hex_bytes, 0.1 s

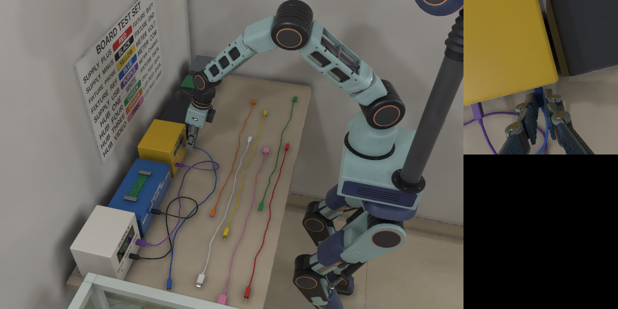R -140 1012 1144, -24 97 6, 25 0 97, 11. Base. Camera 1074, 0 68 73, 100 0 0

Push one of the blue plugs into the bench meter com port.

80C804803800800800FFF800800800
